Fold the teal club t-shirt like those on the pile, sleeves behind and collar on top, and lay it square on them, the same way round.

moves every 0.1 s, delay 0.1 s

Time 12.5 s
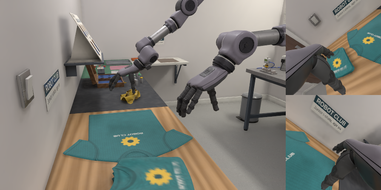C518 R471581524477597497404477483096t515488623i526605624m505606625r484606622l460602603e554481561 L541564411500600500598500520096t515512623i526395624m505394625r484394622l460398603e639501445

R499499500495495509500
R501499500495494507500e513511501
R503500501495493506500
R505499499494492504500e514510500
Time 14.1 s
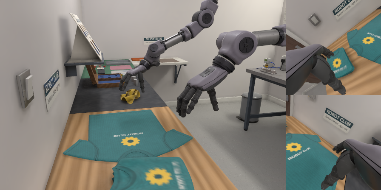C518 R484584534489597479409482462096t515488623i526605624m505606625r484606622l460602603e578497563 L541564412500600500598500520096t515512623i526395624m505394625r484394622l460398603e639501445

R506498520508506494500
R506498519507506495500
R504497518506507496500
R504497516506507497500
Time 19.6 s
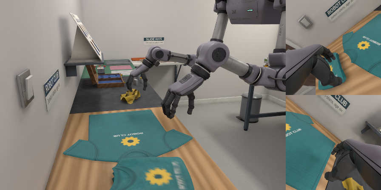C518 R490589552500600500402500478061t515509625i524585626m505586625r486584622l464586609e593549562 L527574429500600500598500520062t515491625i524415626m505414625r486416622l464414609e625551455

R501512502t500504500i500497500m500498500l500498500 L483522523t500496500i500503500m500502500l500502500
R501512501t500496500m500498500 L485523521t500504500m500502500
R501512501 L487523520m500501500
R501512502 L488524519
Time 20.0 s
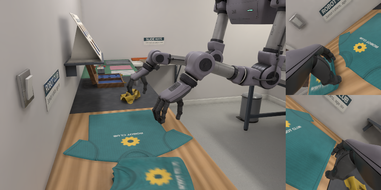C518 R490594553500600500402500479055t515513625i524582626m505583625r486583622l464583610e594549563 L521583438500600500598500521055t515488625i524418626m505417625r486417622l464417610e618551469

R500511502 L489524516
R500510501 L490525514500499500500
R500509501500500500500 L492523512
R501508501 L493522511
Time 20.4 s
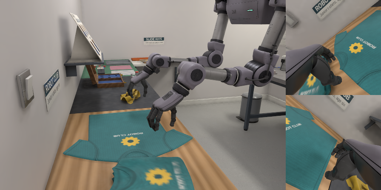C518 R490598554500600500402500479056t515511625i524582626m505582625r486583622l464583610e594549564 L516593445501600500598499522056t515489625i524418626m505417625r486417622l464417610e615550476

R500507501 L495521510
R500506501 L496517507
R500504500 L497510504
hold
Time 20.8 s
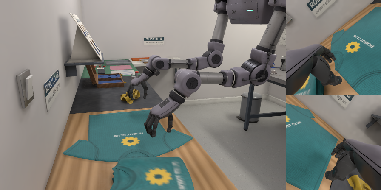C518 R490601554500600500402500479056t515511625i524582626m505582625r486583622l464583610e594549565 L514601449501600500598499521056t515489625i524418626m505417625r486417622l464417610e613550479

L500500500
R500500500
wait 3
R500500501
hold
hold
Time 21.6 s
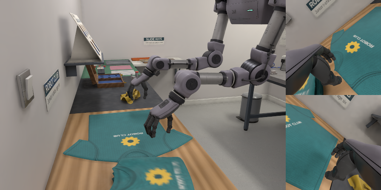C518 R490601554500600500402500479056t515511625i524582626m505582625r486583622l464583610e594549565 L514601449500600500598500521056t515489625i524418626m505417625r486417622l464417610e613550479

hold
R500502500e499503499 L500502500e500503500
R500509500e499509499 L500509500e500510500
R500517500e499517499 L500518500e500517500
R500523500e499521500 L500523500e500521499
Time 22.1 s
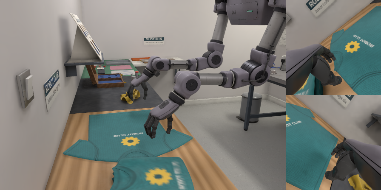C518 R490604554500600500402500479056t515511625i524582626m505582625r486583622l464583610e594553565 L514604449500600500598500521056t515489625i524418626m505417625r486417622l464417610e613553479

R500524500e499522500 L500524500e500522499
R500520500e499521499 L500520500e500521500
R500514500e500518499 L500515500e500518500
R500505500 L500505500
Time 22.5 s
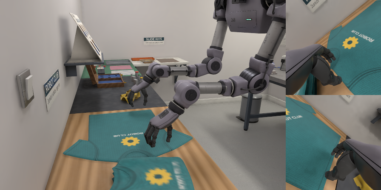C518 R490613554500600500402500479056t515511625i524582626m505582625r486583622l464583610e594560565 L514613449500600500598500521056t515489625i524418626m505417625r486417622l464417610e613560479

hold
hold
hold
hold
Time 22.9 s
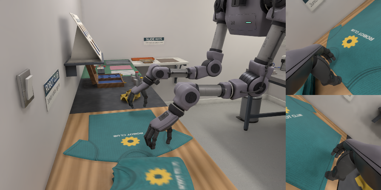C518 R490614554500600500402500479056t515511625i524582626m505582625r486583622l464583610e594562565 L514614449500600500598500521056t515489625i524418626m505417625r486417622l464417610e613562479

R500502500 L500502500
R500506500 L499506501
R500510500 L499510502
R500511499 L499511503
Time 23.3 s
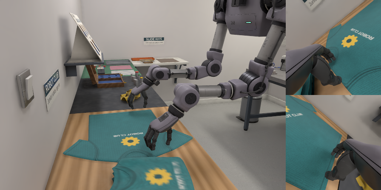C518 R490616554500600500402500479056t515511625i524582626m505582625r486583622l464583610e594562565 L513616449500600500598500521056t515489625i524418626m505417625r486417622l464417610e613562479

R500512499 L499511503
R500511499 L498511503
R500510500 L499510502
R500507500 L500507501
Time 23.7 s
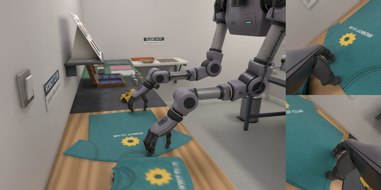C518 R490621554500600500402500479056t515511625i524582626m505582625r486583622l464583610e593562565 L513621450500600500598500521056t515489625i524418626m505417625r486417622l464417610e612562479

R500505500 L500505500
R500504500 L500504500
R500504500i500501500 L501504500i500499500
R501504500
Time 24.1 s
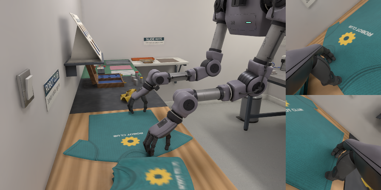C518 R490622554500600500402500479056t515510625i524581626m505581625r486583622l464583610e593562565 L512622450500600500598500521056t515489625i524419626m505418625r486417622l464417610e612562479

Lt500499500
Rt500502500m500502501
Li500498500
Rt500503500i500502500 Lm500498501
R502503501
Rm500503500 Li500498500
Rt500503499 Lt500499499
L501503501
Li500498500
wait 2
Rt499500501m500501501 Lt500500501
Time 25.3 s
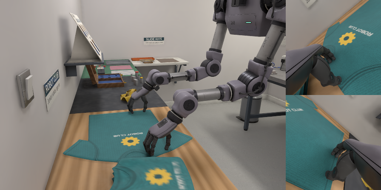C518 R490622554499600500402499479055t515513624i524582626m505583625r486583622l464583610e593562565 L512622450500600500598501521056t515488624i524417625m505418625r486417622l464417610e612562479

Rt500504501i500498500m500498501r500497500l500498500 Lt500496501i500503500m500502500r500503500l500502500
R501504500t500505501i500495500m500495501r500495500l501496500 Lt500495500i500505500m500505500r500505500l501504500
R502504500m500495500 Lt500495500
Ri500495500m500495500r500495500l501496500 Lt500496500i500505500m500505500r500505500l501504500
Rt500504500i500495500m500495500r500495500l501496500 Lt500496500i500505500m500505500r500505500l501504500
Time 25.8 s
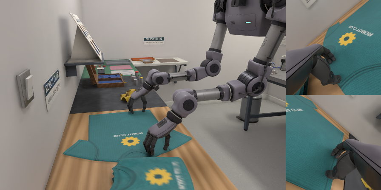C518 R489622554499600500402499479049t515515625i523578626m505579625r486579622l465579610e593562565 L512622450500600500598500521048t515485624i523421625m505422625r486421622l465421610e612562479

Rt500504500i500495500m500495500r500495500l501496500 L503504500t500496500i500505500m500505500r500505500l501504500
Rt500504500i499494500m500495500r500495500l501496500 Lt500496500i500505500m500505500r500505500l501504500
Rt500505500i499494500m500495500r500495500l501496500 Lt500496500i500505500m500505500r500505500l501504500
Rt500505500i499494500m500495500r500495500l501496500 Lt500496500i500505500m500505500r500505500l501504500
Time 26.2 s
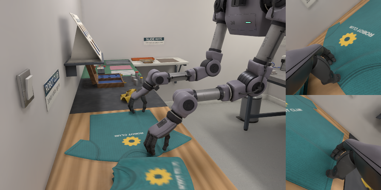C518 R489622554500600500402500479041t515517625i523572626m505572625r487572622l466574610e593562565 L512622450500600500598500521039t515481624i523426625m505428625r487428622l466426610e612562479

Rt500506500i499494500m500495500r500495500l501496500 Lt500495500i500505500m500505500r500505500l501504500
Rt500506500i499494500m500495500r500495500l501495500 Lt500495500i500505500m500505500r500505500l501505500
R503503501t500507499i499494499m500495500r500495500l501495500 Lt500495500i500505500m500505500r500505500l501505500
Rt500508499i499493499m500495500r500495500l501495500 Lt500495500i500505500m500505500r500505500l501505500
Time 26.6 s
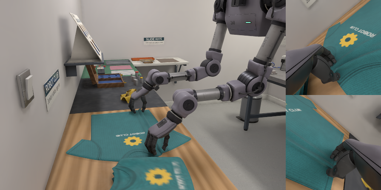C518 R489622554500600500402500479032t515520625i522566626m505567625r488566622l467569610e593562565 L512622450500600500598500521031t515478625i522431625m505433625r488434622l467431610e612562479

R502504501t500507500i499494500m500495500r500495500l501494500 Lt500495500i499505500m500505500r500505500l501506500
Rm500495500r500495500l501494500 Lt500494500i499505500m500505500r500505500l501506500
Rt500505500i500495500m500495500r500495500l501494500 Lt500494500i499506500m500505500r500505500l501506500
Rt500507499i499494499m500495500r500494500l501494500 Lt500494500i499506500m500505500r500505500l501506500
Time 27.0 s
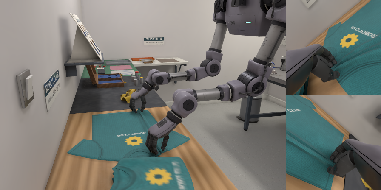C518 R489622554500600500402500479020t515526625i522560626m505561625r488560622l469562610e593562565 L512622450500600500598500521021t515473625i522436626m505438625r488440622l469438610e612562479

Rt500508499i499494499m500495500r500494500l501494500 Lt500494500i499506500m500505500r500505500l501506500
Ri499495500m500495500r501494500l501494500 Lt500494500i499506500m500505500r500505500l501506500
Rt501506500i500496500m500495500r501494500l501494500 L503504501t500493500i499507500m500505500r500506500l501506500
R503504500t500506500i500495500m500495500r501494500l501494500 Lt500493499i499507499m500505500r501506500l501506500
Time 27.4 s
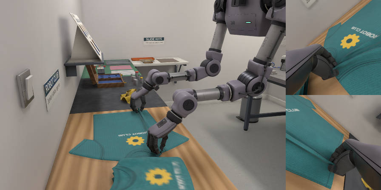C518 R489622554500600500402500479009t515531624i521555626m505555625r489553622l470555610e593562565 L512622450500600500598500521009t516467625i521442626m505444626r489446622l470445610e612562479

Rt500506500i499494499m500495500r500495500l501495499 L504504501t499492499i499508499m500506500r501506500l501505499
Rt500503499i499494499m500495500 Li499508498m500506499
Rm500495500 Lt500496499m500507499r500503499
Rt502516495i499493497m500497498 Lt500489497i499507498m500504498
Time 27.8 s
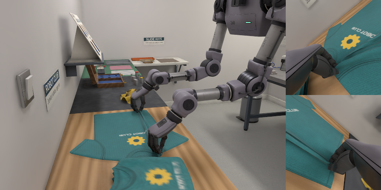C518 R489621554499600500402499479003t514532625i521550626m505550626r489547622l472549609e593562565 L512621450500600500598500521004t515466626i521447626m505448626r489452622l472451609e612562479

Rt503527491i499488495m500495497 Lt502477492i499513495m500506496
Rt504537485i499483492m500493495 Lt503466486i498519492m500509495
Rt504534485 Lt504463483i498521491m500510495
L503504500t504464483
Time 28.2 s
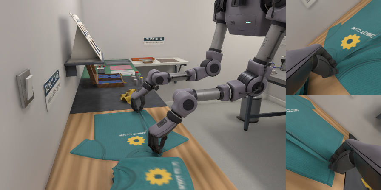C518 R489622554499600500402499479000t515536625i521551626m505551625r489547622l472549609e593562565 L512621450500600500598500521002t515465626i521447626m505448626r489452622l472451609e612562479

Rt504533484m500491495
hold
hold
hold
Rm500490495
hold
hold
hold
hold
L503503500
hold
L503504500
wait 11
R502501501 L503501500
R502497501 L503498500500500500500
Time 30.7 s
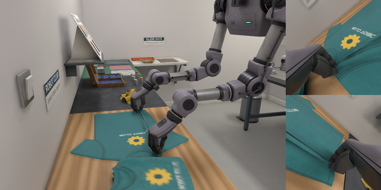C518 R489621554500600500402500479000t514536625i521551626m505551626r489547622l472549609e593562565 L512621450500600500598500521002t515465626i521448626m505448626r489452622l472451609e612562479

R502494501 L502495500
R501492500t505533485i498481491 L500491500501500501500
R499489500499500500500 L499489500
R499488500 L500488499
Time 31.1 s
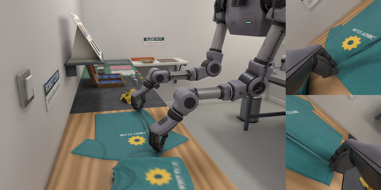C518 R490618554500600499402500479000t514537624i521551626m505551626r489547622l472549609e593562565 L513618450499600501598501522002t515465626i521448626m505448626r489452622l472451609e613562479

R499487500499500501500 L500487500501500501500
R500487500499499501500 L499486500
R499486500 L499486500501500501500
R499485500499500500500 L499486500
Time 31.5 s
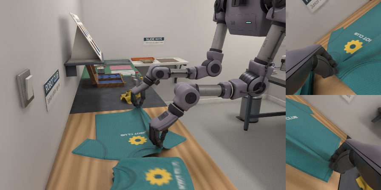C518 R490613554499600498402498478000t514537625i521551626m505552626r489547622l472549609e594562565 L512613450498600502598502522002t515465626i521448626m505448626r489452622l472451609e613562480

R499485500498500501500 L500486500501500501500
R499486500 L500486499
R499487501 L500487500501500501500
R499488500499500500500 L499487500
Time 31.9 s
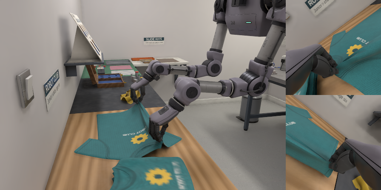C518 R489607554498600496402497478000t514537625i521551626m505552626r489547622l472549609e594562565 L512607450496600503598503522002t515465626i521448626m505448626r489452622l472451609e613562480

R499488500 L499488500500500501500
R500490500499500500500 L499490500500501501500
R499490500 L500492499501501501500
R500493500499500500500 L500493499
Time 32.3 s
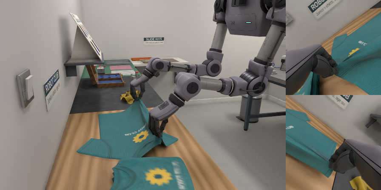C518 R489602554498600495402496478000t514537625i521551626m505552626r489547622l472549609e594562565 L512602450495600504598505521002t515465626i521448626m505448626r489452622l472451609e613562480

R500496500 L500496499
hold
hold
hold
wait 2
